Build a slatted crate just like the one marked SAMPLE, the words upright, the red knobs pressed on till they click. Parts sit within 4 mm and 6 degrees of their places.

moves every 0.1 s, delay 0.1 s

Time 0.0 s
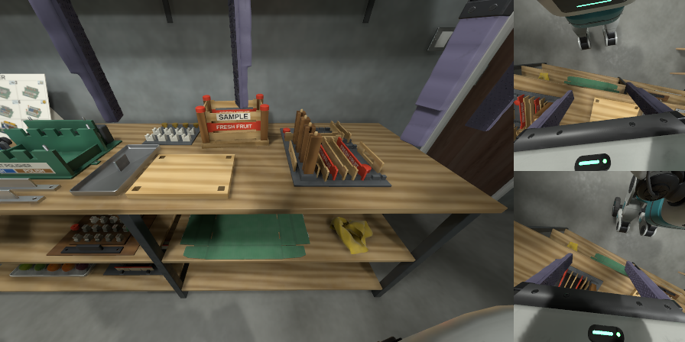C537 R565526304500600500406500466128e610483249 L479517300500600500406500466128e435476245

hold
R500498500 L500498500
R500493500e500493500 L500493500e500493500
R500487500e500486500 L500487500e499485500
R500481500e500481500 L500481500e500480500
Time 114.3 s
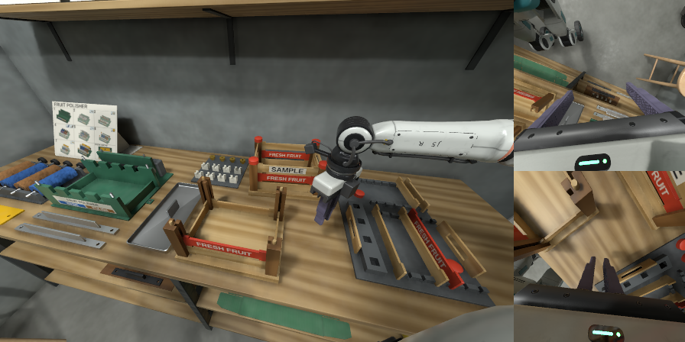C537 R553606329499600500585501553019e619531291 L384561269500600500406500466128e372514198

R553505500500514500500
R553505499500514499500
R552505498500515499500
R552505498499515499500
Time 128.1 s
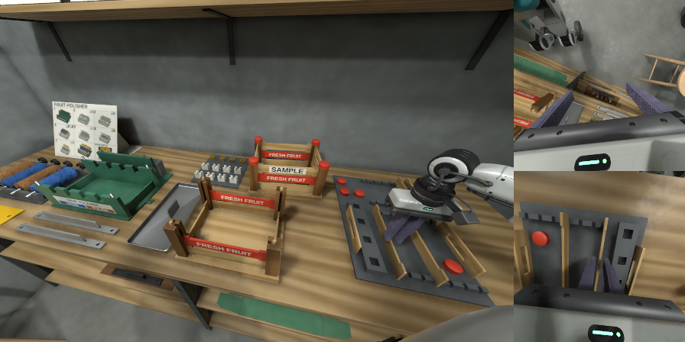C537 R602622322501600500403501523019e635546255 L384561269500600500406500466128e372514198

R500508500
R500503500
R500501500
hold
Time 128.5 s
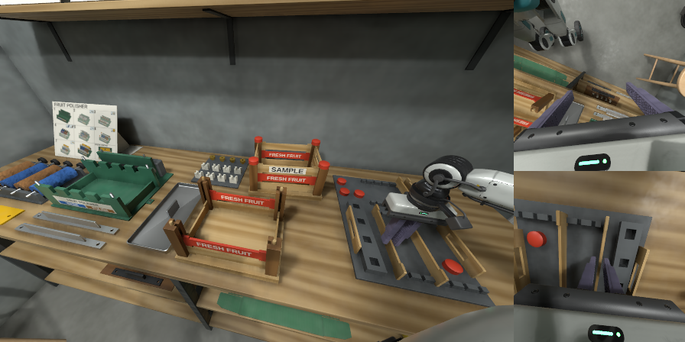C537 R602624322501600500403501523019e635546256 L384561269500600500406500466128e372514198

R500500500500500500481
hold
hold
hold
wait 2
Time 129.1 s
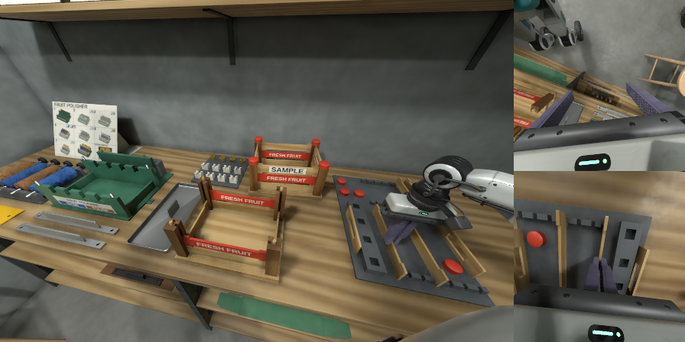C537 R602624322501600500403501523005e635546255 L384561269500600500406500466128e372514198

hold
hold
R500492500
R500483500
R500477500
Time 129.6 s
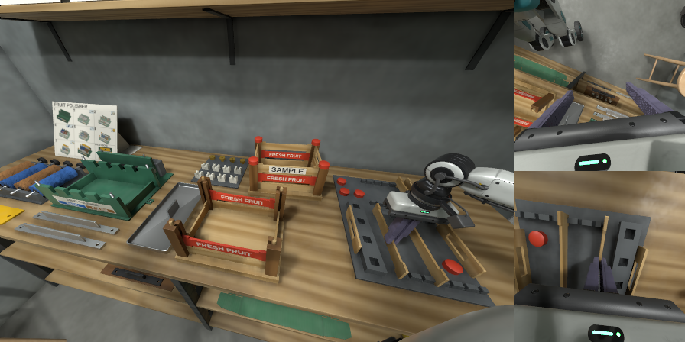C537 R602620322501600500403501523005e635546255 L384561269500600500406500466128e372514198

R497474500500501500500e499503502
R483472499500506500500e499501507
R468471497499511500500e497497517
R457473496499514500500
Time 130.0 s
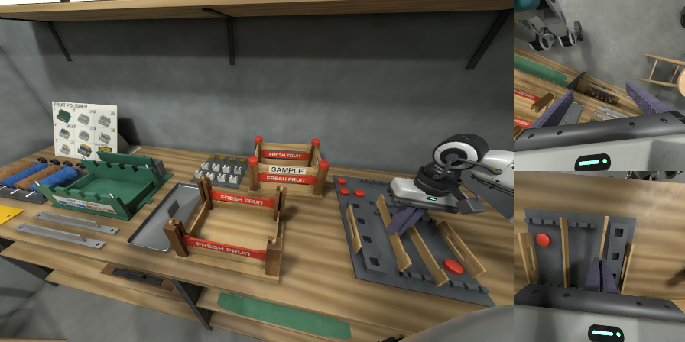C537 R594608321501600500405501532005e634546258 L384561269500600500406500466128e372514198

R452476496500516500500
R451478496500517500500
R450478496500517501500
R449477496500517501500
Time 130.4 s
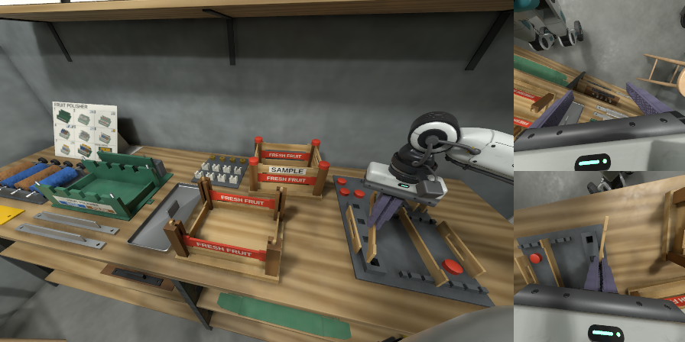C537 R573598320502600500416501555005e630540273 L384561269500600500406500466128e372514198

R450477496500517501500
R450477495500517501500
R450477496500517501500e472476537
R450478496499518501500e468473535
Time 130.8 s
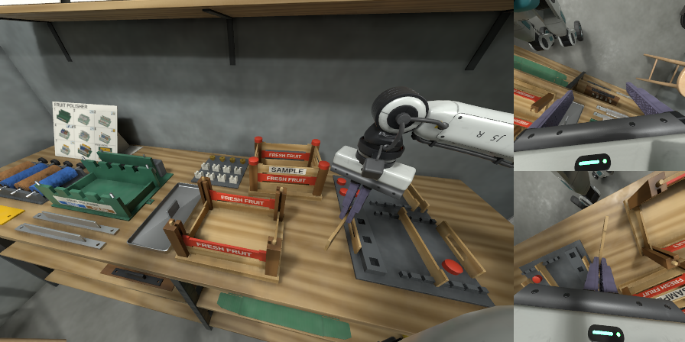C537 R551587318502600500433501574005e619531291 L384561269500600500406500466128e372514198

R449480496499518501500e464475533
R447484496500518501500e461476530
R446488496501518501500e457477527
R446492495501518501500e454480524
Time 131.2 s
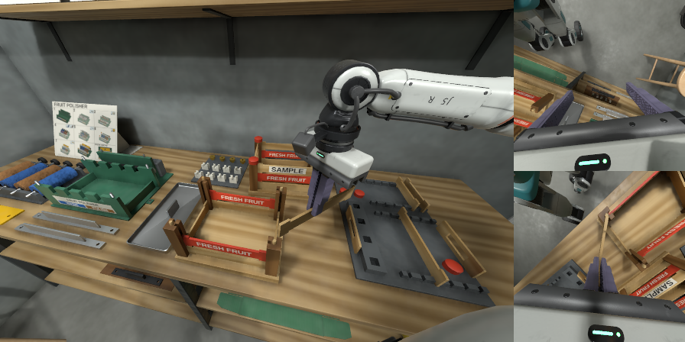C537 R527580316502600500456501590005e600519305 L384561269500600500406500466128e372514198

R446496495500519501500e452483521
R445498496500519501500e450485517
R445499496500519501500e449486513
R445499496501519501500e449488509
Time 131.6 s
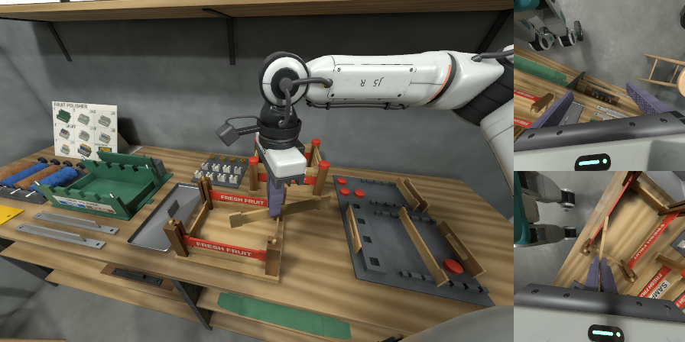C537 R503578313502600499484501599005e577512313 L384561269500600500406500466128e372514198

R445499496501519501500e449490505
R447499496501518501500e450492501
R451499497501517501500e454495498
R461505498500513501500e464499498
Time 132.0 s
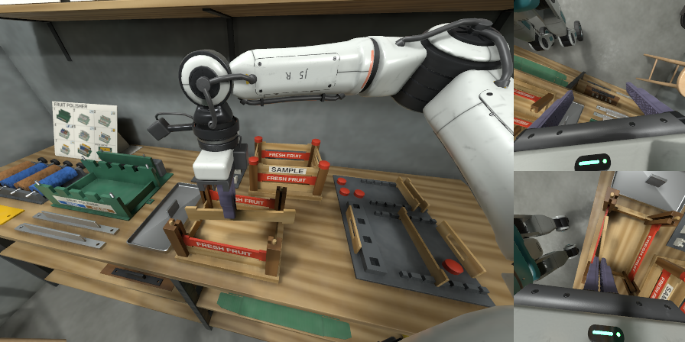C537 R480578311502600500512500599005e554508313 L384561269500600500406500466128e372514198

R473511499500509501500
R486513500501505502500
R496511501500502501500
R500506501
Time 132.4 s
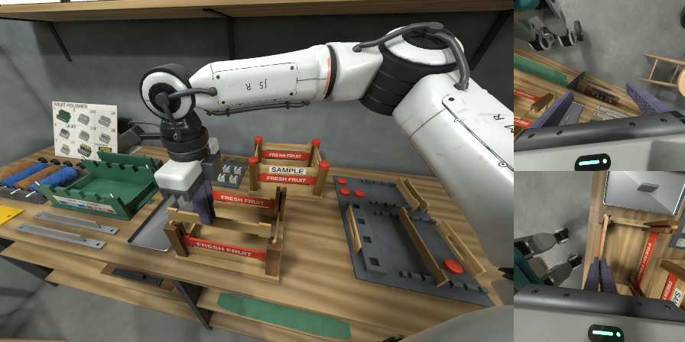C537 R472583311501600499520500598005e547510314 L384561269500600500406500466128e372514198

R500502501
hold
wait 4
R501503499
R502507499500499501500
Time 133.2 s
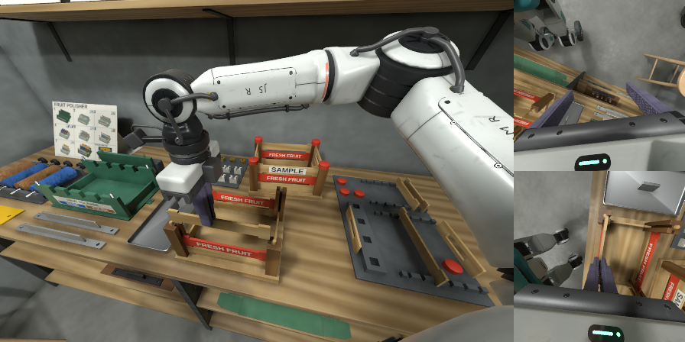C537 R472583311500600499520501598005e547510314 L384561269500600500406500466128e372514198

R502508500
R501507500
R500506499
R500505500
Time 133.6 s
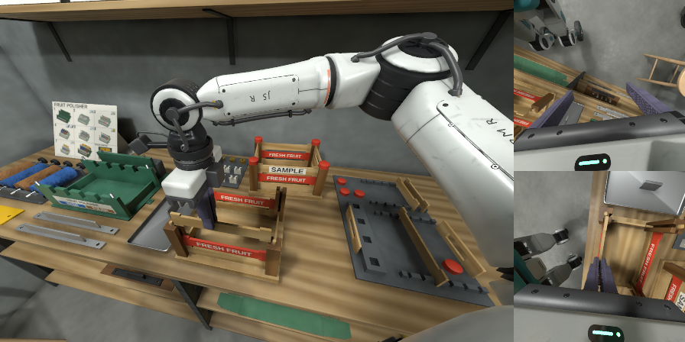C537 R473587311500600499520501598005e548512315 L384561269500600500406500466128e372514198

R500503500
hold
hold
R500508500
